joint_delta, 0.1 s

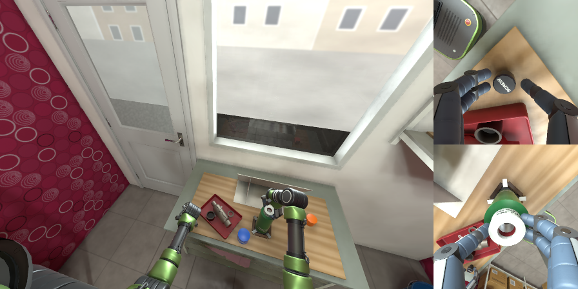R joints 8 1 108 26 -78 140, 519 -235 230, 0 0 -100, -83 -56 0, 40, tips 0 -28 144, 12 29 146, -12 29 146. L joints -9 3 75 -30 -52 -126, 510 190 43, -5 -3 -100, 85 52 -5, 44, tips 0 31 145, 12 -30 147, -12 -30 147. Torso joints 828. Base. Camera 117 7 1022, 75 6 -66, 8 -100 0

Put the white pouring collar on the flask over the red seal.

R500495481503521490485t500531489i500473491m500473491 L500502497500500500501t500500500i500500500m500500500 B500500500
